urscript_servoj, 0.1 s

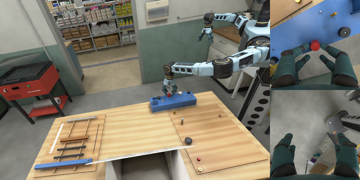R joints 111 87 -97 125 -81 101 69, 362 -340 239, 0 0 -100, -87 50 0, 112, tips 19 -66 131, 19 66 131, -19 66 131, -19 -66 131. L joints 86 52 -98 72 -89 79 27, 551 360 89, 0 0 -100, 99 12 0, 27, tips 19 21 131, 19 -22 131, -19 -21 131, -19 21 131. Torso joints 718. Base. Camera 361 1186 770, 41 -69 -60, -90 -41 -14
servoj([1.9375, 1.5145, -1.6904, 2.1894, -1.4075, 1.7599, 1.2120]) # right
rq_move(0) # right
set_thumb([0.019, -0.066, 0.131]) # right
set_index([0.019, 0.066, 0.131]) # right
set_middle([-0.019, 0.066, 0.131]) # right
set_ring([-0.019, -0.066, 0.131]) # right
servoj([1.4990, 0.9148, -1.7037, 1.2644, -1.5592, 1.3740, 0.4767]) # left
rq_move(194) # left
set_thumb([0.019, 0.021, 0.131]) # left
set_index([0.019, -0.022, 0.131]) # left
set_middle([-0.019, -0.021, 0.131]) # left
set_ring([-0.019, 0.021, 0.131]) # left
set_torso([0.718])
set_base([0.000, 0.000, 0.0000])

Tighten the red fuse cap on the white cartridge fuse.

servoj([1.4990, 0.9139, -1.7040, 1.2641, -1.5594, 1.3747, 0.4755]) # left
rq_move(208) # left
set_thumb([0.019, 0.017, 0.131]) # left
set_index([0.019, -0.017, 0.131]) # left
set_middle([-0.019, -0.017, 0.131]) # left
set_ring([-0.019, 0.017, 0.131]) # left
set_base([0.000, 0.000, -0.0004])
